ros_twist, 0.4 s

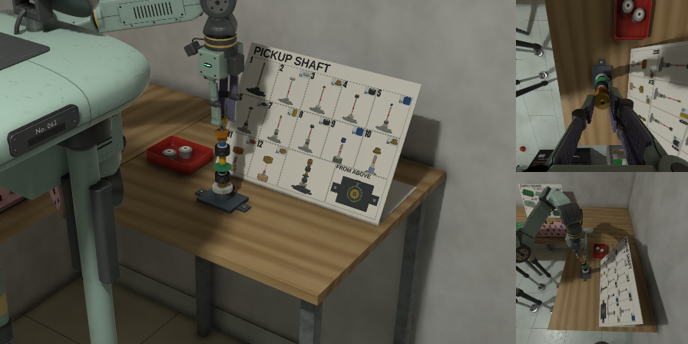R 600 -19 207, 0 -1 -100, 100 -1 0, 24. Base. Camera -683 -969 953, 73 49 -48, 56 -83 1

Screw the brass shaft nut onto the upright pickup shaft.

twist: {linear: {x: 0.001, y: 0.000, z: -0.030}, angular: {x: 0.00, y: 0.00, z: 0.00}}
gripper: {position: 0.000}
cmd_vel: {linear: {x: 0.000, y: 0.000}, angular: {z: 0.000}}
